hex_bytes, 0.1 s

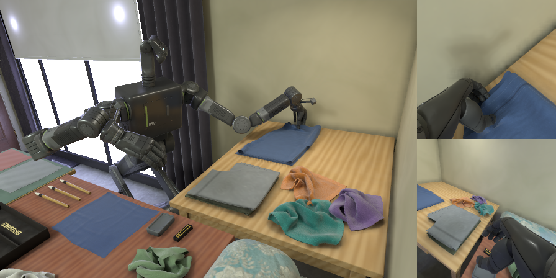R -203 421 826, 28 90 32, 91 -14 -39, 45, tips 15 17 124, 21 77 125, 4 77 125, -13 77 122, -28 79 109. L 478 607 1512, -2 100 -3, -59 -3 -80, 40, tips 15 -21 125, 21 -76 126, 4 -76 126, -13 -79 123, -29 -78 111. Base. Camera 1413, -3 40 92, 100 7 0

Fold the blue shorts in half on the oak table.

8008008008008008008788008008008008008008008008008008008008008008007FF7FA7FA80080080050580080080080380F8018008008008008008008077E97F9800800800
